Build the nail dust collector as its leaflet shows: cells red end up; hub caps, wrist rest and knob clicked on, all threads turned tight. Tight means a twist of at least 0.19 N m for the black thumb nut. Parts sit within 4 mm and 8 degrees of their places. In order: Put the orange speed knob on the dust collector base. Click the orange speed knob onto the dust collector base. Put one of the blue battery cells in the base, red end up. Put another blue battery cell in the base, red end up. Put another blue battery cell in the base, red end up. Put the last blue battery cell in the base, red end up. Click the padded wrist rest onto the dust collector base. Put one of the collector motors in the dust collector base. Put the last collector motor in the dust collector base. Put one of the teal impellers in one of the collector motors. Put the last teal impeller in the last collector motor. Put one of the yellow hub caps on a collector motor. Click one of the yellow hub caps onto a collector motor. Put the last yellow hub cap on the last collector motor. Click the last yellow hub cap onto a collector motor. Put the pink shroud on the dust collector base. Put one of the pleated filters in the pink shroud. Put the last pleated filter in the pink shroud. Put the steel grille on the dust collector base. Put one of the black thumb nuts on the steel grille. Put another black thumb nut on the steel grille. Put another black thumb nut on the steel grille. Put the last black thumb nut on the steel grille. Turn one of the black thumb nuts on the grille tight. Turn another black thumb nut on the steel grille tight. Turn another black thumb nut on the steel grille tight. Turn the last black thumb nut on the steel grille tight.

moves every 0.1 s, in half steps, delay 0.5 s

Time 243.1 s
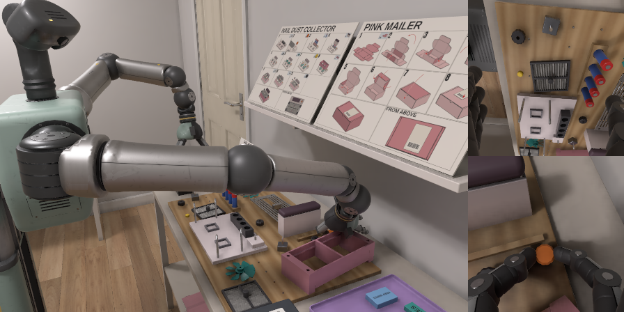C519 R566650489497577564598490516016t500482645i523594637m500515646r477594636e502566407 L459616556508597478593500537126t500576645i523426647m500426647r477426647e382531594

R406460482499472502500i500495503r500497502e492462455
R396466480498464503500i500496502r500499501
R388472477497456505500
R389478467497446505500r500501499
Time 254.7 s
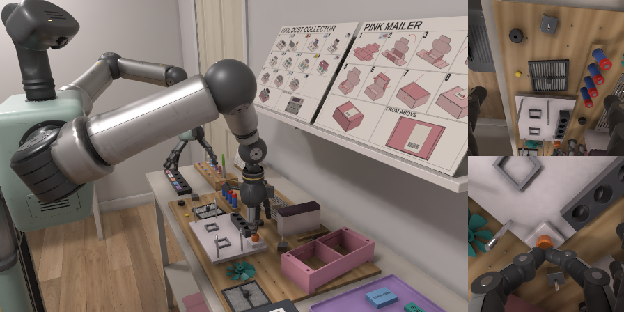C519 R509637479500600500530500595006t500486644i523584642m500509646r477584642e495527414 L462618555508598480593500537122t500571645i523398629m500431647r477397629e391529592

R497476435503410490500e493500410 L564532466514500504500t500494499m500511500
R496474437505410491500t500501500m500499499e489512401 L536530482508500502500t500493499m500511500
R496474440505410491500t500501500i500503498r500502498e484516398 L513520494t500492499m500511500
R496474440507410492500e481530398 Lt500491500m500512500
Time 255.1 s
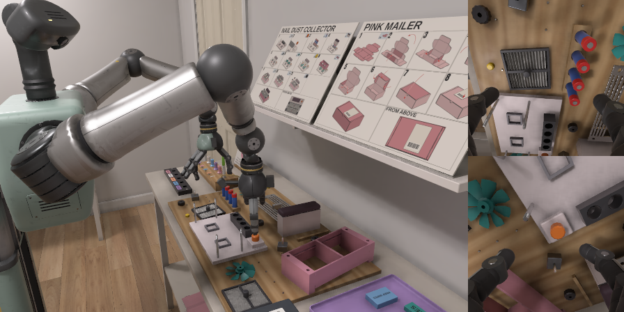C519 R509630471504600500490500600076t500453645i523600632m500546647r477601631e493521404 L481625547502600491593501537098t500560646i523398629m500444647r477397629e417528578

R497476438508410495500t500501500i500503497e476530400 Lt500491500m500512500
R500478437508410495500e473534409 L497498501501500498500t500491500m500512500
R501478440509412496500i500501499e472536423 Lt500491500m500512500
R500478442508414498500r500503497 Lt500491500m500506500
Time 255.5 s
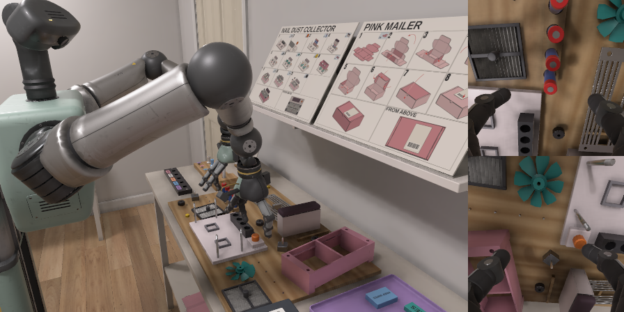C519 R509625457508599509430499572077t500452645i523600632m500546647r477600632e491523382 L493633541499600500593501537079t500554645i523398629m500457647r477397629e430531568

R499480451507428500500 Lt500490500m500505500
R497484466504448500500 Lt500489500
R497490482502468501500 Lt500488500
R499496495500486500500 Lt500495500m500502500
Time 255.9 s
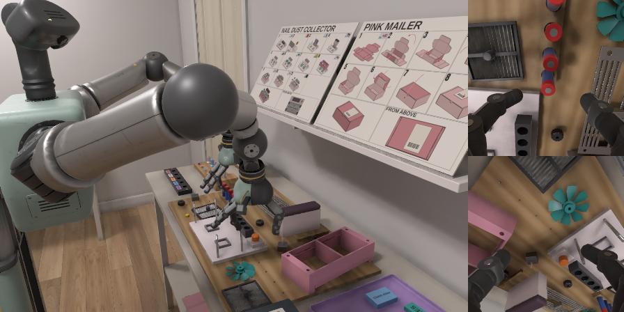C519 R508620444502598519401500513076t500452645i523603629m500546646r477600631e484530360 L493633541500600500593500537057t500545645i523398629m500470647r477397629e430531568

R498498499 Lt500490497i500503502m500517494r500503502
Lt500498500i500499500m500500499r500499500
Lt500496500m500497500
Lt500498501r500498499
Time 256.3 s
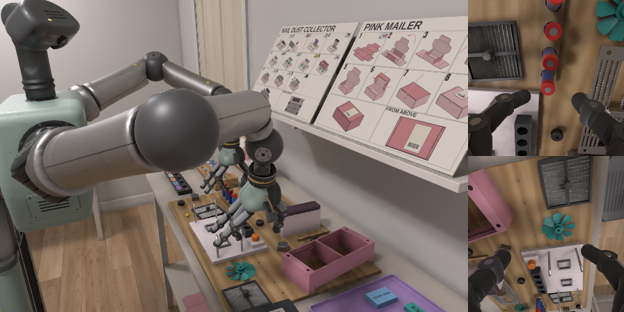C519 R508616435492597523406500466076t500452645i523603629m500546646r477600631e480532353 L493633540500600500593500537040t500534645i523398629m500476647r477397629e430531569

hold
R496498502 L496498502
hold
R496498502
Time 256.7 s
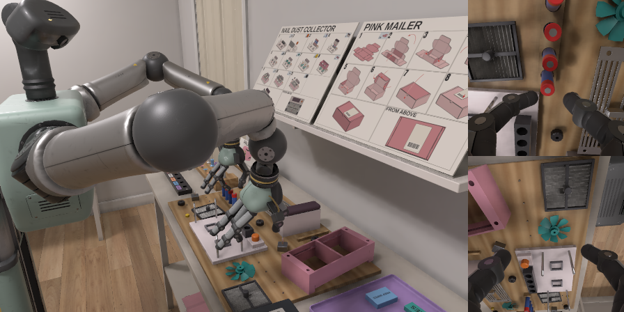C519 R508616434491597523407500463076t500452645i523603629m500546646r477600631e480532353 L493633541500600500593500537025t500527644i523399630m500484644r477399630e430531569

hold
hold
L498512499
L499524497
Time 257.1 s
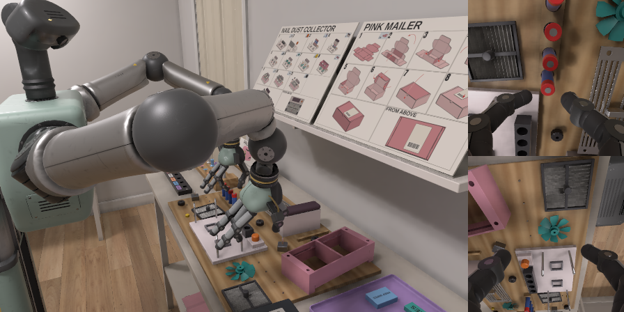C519 R508616435491597523407500463076t500452645i523603629m500546646r477600631e480532353 L493633541500600500593500537030t500525645i523397629m500477646r477397629e430531569

L500526500
L500524500
L497522501
L497520501
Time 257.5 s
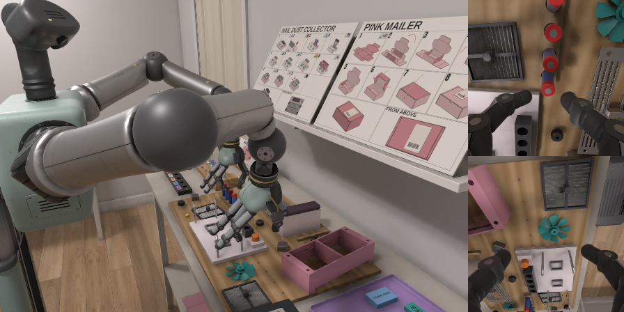C519 R508616435491597523407500463076t500452645i523603629m500546646r477600631e480532353 L493634541500600500593500537030t500525645i523397629m500477646r477397629e430531569

L497512501
hold
hold
Lt500498500m500501500
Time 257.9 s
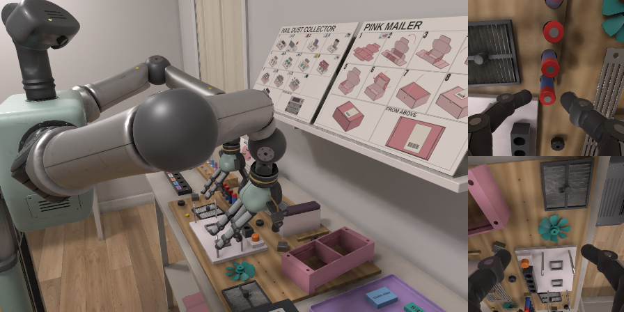C519 R508616435491597523407500463076t500452645i523603629m500546646r477600631e480532353 L493640540500600500593500537030t500525645i523397629m500477646r477397629e432535568

Lt500495500m500504500
hold
Lt500495500m500504500
Lt500495500m500504500
Lt500495500m500504500
Lt500495500m500504500
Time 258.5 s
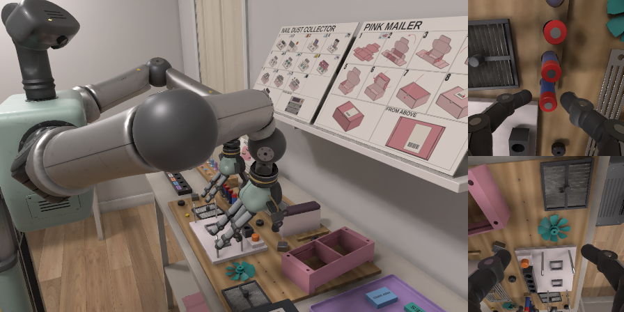C519 R508616435491597523407500463076t500452645i523603629m500546646r477600631e480532353 L493641540500600500593500537028t500524645i523397629m500478646r477397629e432536569

Lt500495500m500504500
Lt500499500m500499500
Lt500496498i500502502m500507497r500501501
Lt500491496i500505505m500514494r500504504
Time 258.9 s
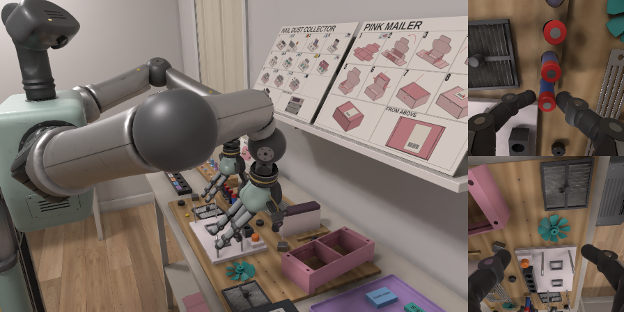C519 R508616435491597523407500463076t500452645i523603629m500546646r477600631e480532353 L493641540500600500593500537018t500518645i523397629m500483646r477397629e432536569

Lt500488495i500506505m500520492r500507506
L497496501i500506505r500507506
L497480501t500488495i500506505r500506505
L497464501i500506505r500506505
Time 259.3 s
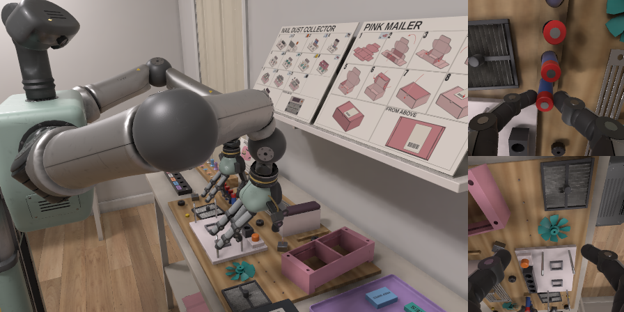C519 R508616435491597523407500463076t500452645i523603629m500546646r477600631e480532353 L493641540500600500593500537015t500516645i523397629m500483646r477397629e432536569

R497498501 L498454499i500507505m500517493r500506505e492470493
L499450495
L500454484
L501462470i500504502r500502501
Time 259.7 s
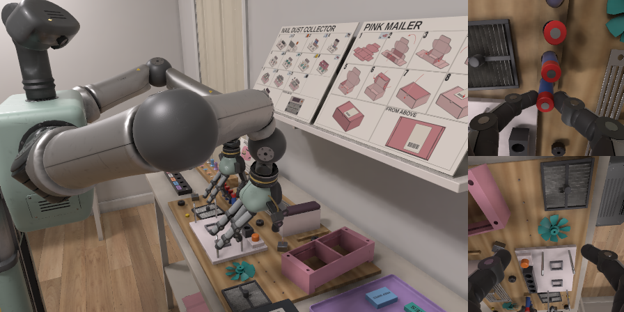C519 R508616435491597523407500463076t500452645i523603629m500546646r477600631e480532353 L493640540500600500593500537012t500515645i523404635m500485646r477404635e432535569

L507474446i500505503
L511486423
L516496403i500505503
L519498390
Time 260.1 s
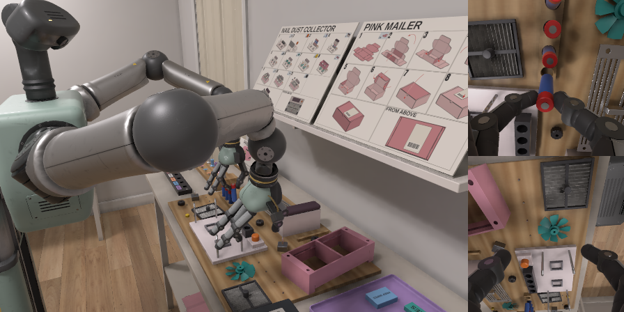C519 R508616435491597523407500463076t500452645i523603629m500546646r477600631e480532353 L493630539500600500593500537012t500515645i523411640m500485646r477411640e430529567

L516498386
L515498388e542504422
L514498402
L511500418
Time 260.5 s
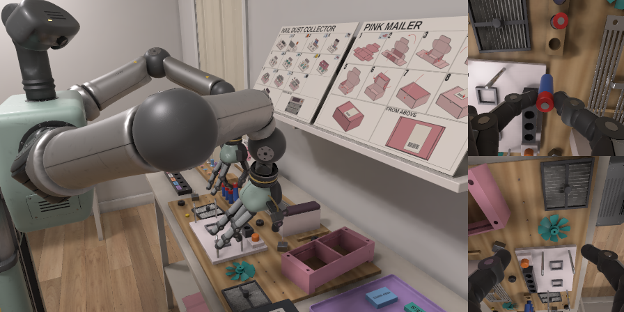C519 R508616435491597523407500463076t500452645i523603629m500546646r477600631e480532354 L496627523500600500593500537012t500515645i523416642m500485646r477416643e436528559

L506510450
L502518478
L499514495
L497504501498500499500
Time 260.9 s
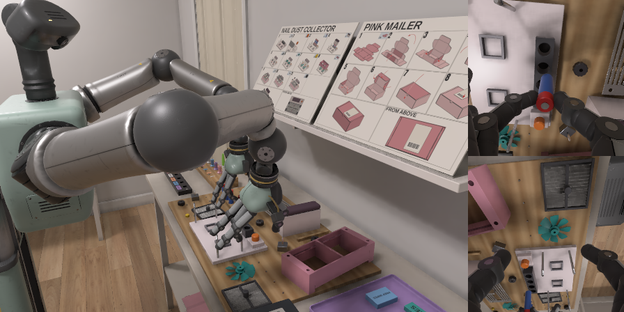C519 R508616435491597523407500463076t500452645i523603629m500546646r477600631e480532354 L500627500500600501593500537012t500515645i523418644m500485646r477416643e445529543

hold
hold
hold
L501502503499500502500
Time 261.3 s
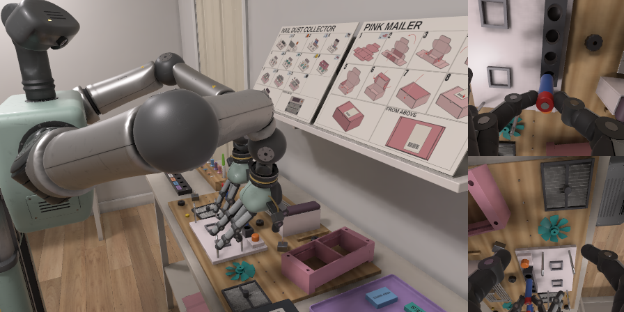C519 R508616435491597523407500463076t500452645i523603629m500546646r477600631e480532354 L502630492499600501593500537012t500515645i523418644m500485646r477416643e448531537

L503506502499500506500
L503508502
L502510504498500503500
L498510503499500502500
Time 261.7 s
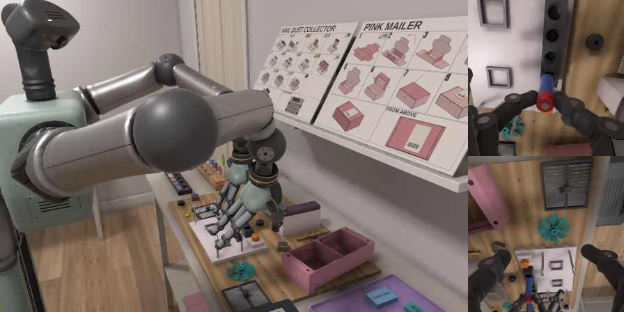C519 R508616435491597523407500463076t500452645i523603629m500546646r477600631e480532354 L502630492500600500593500537012t500515645i523418644m500485646r477416643e448531538

L496510502
L497510501
L497510501
L497508501
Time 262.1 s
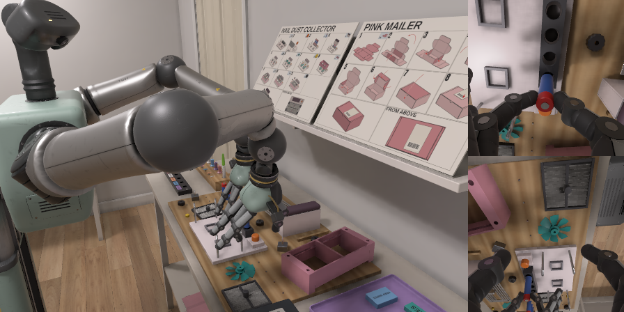C519 R508616435491597523407500463076t500452645i523603629m500546646r477600631e480532354 L503632493496600499593504537012t500515645i523418644m500485646r477416643e449533536

L497510501
L497510501
L497510501
L497510501
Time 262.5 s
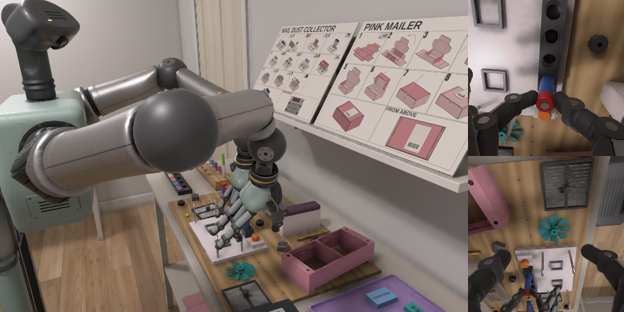C519 R508616435491597523407500463076t500452645i523603629m500546646r477600631e480532354 L503634493496600499593504537012t500515644i523418644m500485646r477416643e450535536

L497506501
L497502501
hold
hold
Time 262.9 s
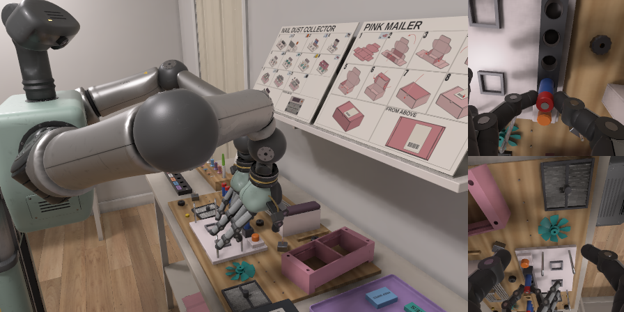C519 R508616435491597523407500463076t500452645i523603629m500546646r477600631e480532354 L503637493496600499593504537012t500515644i523418644m500485646r477416643e450537536

Lt500491496m500514494
Lt500496499m500506498r500498499
Lt500501500m500499500r500499500
hold
Lt500501500
Lt500501500m500499500
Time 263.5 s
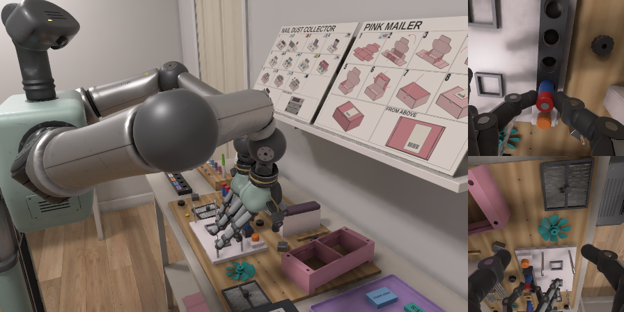C519 R508616435491597523407500463076t500452645i523603629m500546646r477600631e480532354 L503638493496600499593504537012t500515644i523418644m500485646r477416643e450537536

Lt500504500i500496498m500497500r500497498
Lt500507500i500492495m500493500r500493495
Lt500507500i500486491m500494500r500489493
Lt500505500i500487491m500497500r500487490
Lt500502500i500488491r500489492
Li500494495r500492493
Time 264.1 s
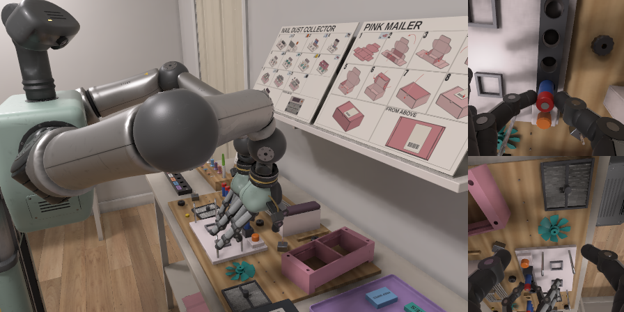C519 R508616435491597523407500463076t500452645i523603629m500546646r477600631e480532354 L503638493496600499593504537017t500517645i523418644m500483646r477415643e450537536

Li500495496r500495496
L496494502i500497497
L496488502
L497474501i500498498
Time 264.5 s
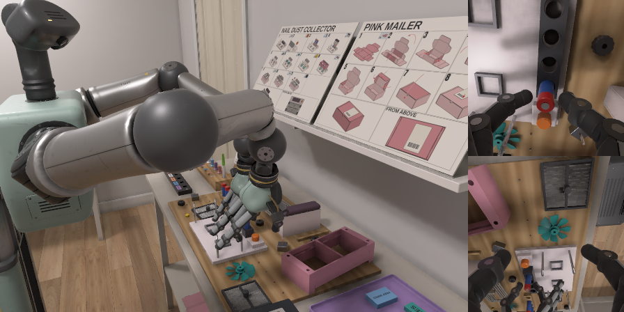C519 R508616435491597523407500463076t500452645i523603629m500546646r477600631e480532354 L503638493496600499593504537029t500524645i523404635m500478646r477404635e450537536

L497460501i500496496
L495456513i500497497
L491460532i500496496
L483478564i500497498
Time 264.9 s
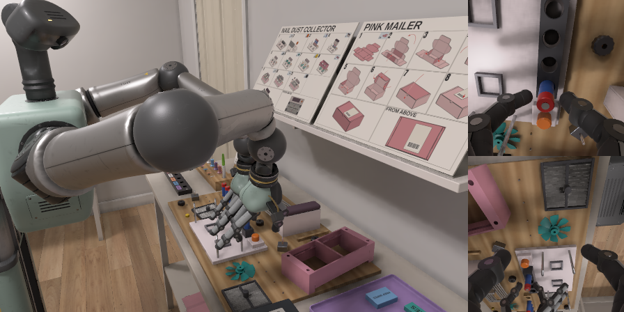C519 R508616435491597523407500463076t500452645i523603629m500546646r477600631e480532354 L503637493496600499593504537029t500524645i523399631m500478646r477397629e450537536

L476496595501500498500e469486568
L473504612i500497497e461488577
L471504615499500497500i500499499e457494577
L472504618
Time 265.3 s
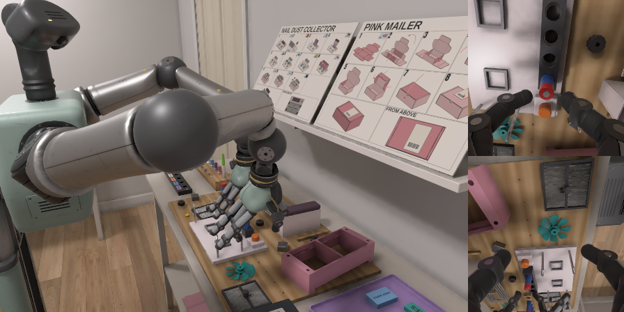C519 R508616435491597523407500463076t500452645i523603629m500546646r477600631e480532354 L502630494496600499593504537029t500524645i523400632m500478646r477398629e448532539

L472504618501500498500
L472504614502500497500
L472506606
L479510578501500498500
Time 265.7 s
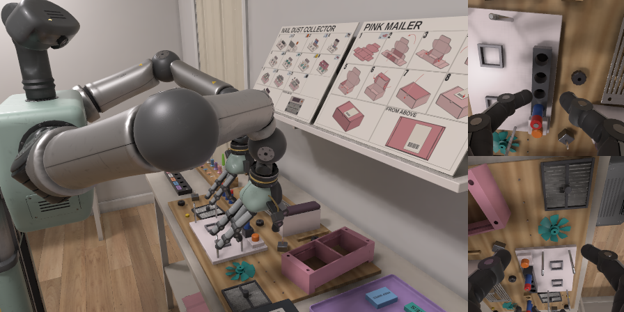C519 R508616435491597523407500463076t500452645i523603629m500546646r477600631e480532354 L498629515497600499593503537029t500524645i523398629m500478646r477398629e439529555

L490518545
L496514519
L497504505
hold
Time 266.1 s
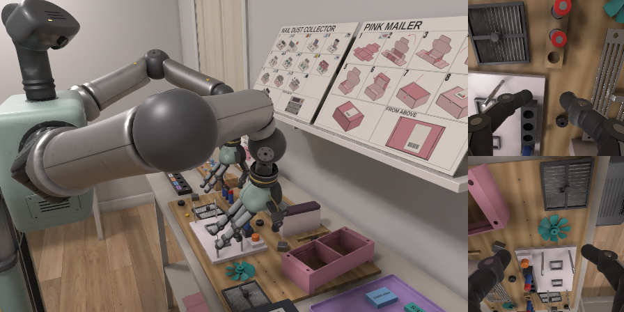C519 R508616435491597523407500463076t500452645i523603629m500546646r477600631e480532353 L492630540500600500593501537029t500524645i523398629m500478646r477398629e428529570

hold
L497510498t500501500m500499500
L498524496
L497530498e512514495
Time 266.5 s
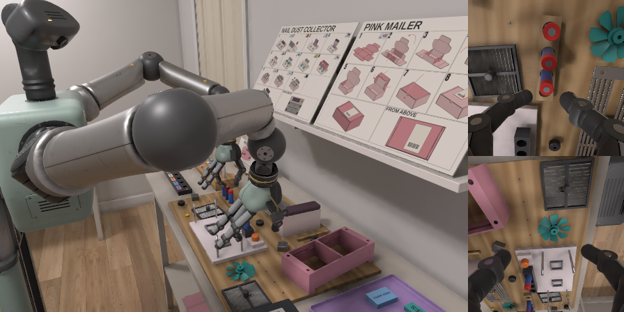C519 R508616435491597523407500463076t500452645i523603629m500546646r477600631e480532353 L490633549500600500593500537029t500524645i523398629m500478646r477398629e425531573

L498524499e509510496
L497522501e508512498
L497520501
L497512501
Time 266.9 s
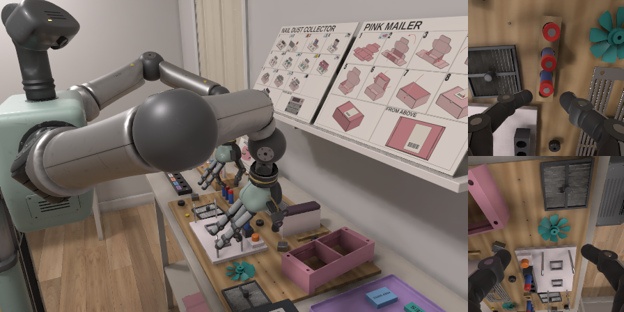C519 R508616435491597523407500463076t500452645i523603629m500546646r477600631e480532353 L490635548500600500593500537029t500524645i523398629m500478646r477398629e426532573

hold
hold
hold
Lt500496500m500503500
